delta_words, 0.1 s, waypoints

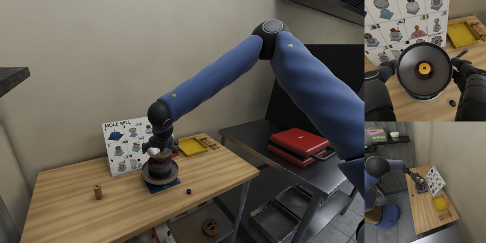R -88 471 737, -11 74 66, 99 0 17, 126, tips 0 -77 177, 15 71 178, -15 71 179. Base. Camera 666, 2 39 92, 100 -5 0

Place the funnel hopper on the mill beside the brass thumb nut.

R up 2 tipaway 0 open 1t500499500i500502500m500502500 B500500500
